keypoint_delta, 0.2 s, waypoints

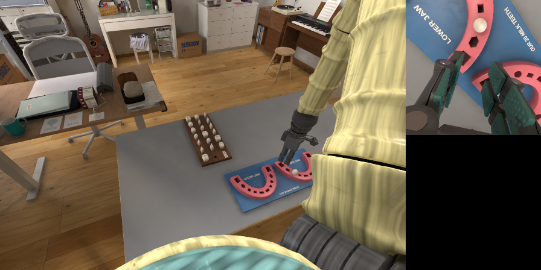R 380 684 544, 1 100 0, -60 1 -80, 37. Base. Head -30 45. Camera 810, 0 71 71, 100 0 0

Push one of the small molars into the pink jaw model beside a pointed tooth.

R418496549505501492491500505 B500500500 E499500
